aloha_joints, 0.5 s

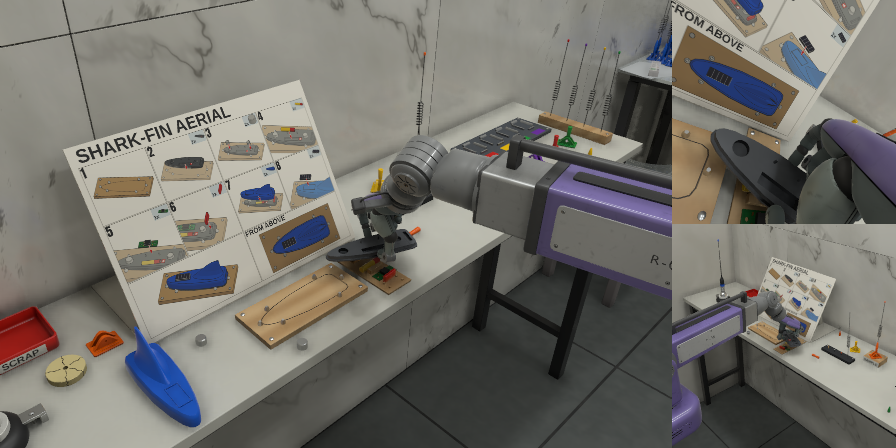R joints -6 89 54 -21 -61 38, 679 22 41, -4 1 -100, 89 -45 -4, 21, tips 16 18 107, 17 77 105, 7 32 70, -8 28 64, -17 31 57. Torso joints 558. Base. Camera 161 682 629, 57 -62 -54, -73 -68 0
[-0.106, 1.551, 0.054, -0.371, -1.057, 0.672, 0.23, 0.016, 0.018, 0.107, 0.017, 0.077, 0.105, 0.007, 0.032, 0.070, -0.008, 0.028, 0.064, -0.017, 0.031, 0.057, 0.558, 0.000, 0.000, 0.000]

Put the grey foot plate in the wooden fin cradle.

[-0.275, 1.543, 0.087, -0.269, -1.002, 0.485, 0.07, 0.017, 0.026, 0.105, 0.017, 0.070, 0.103, 0.007, 0.032, 0.070, -0.008, 0.028, 0.063, -0.017, 0.031, 0.057, 0.558, 0.000, 0.000, 0.000]
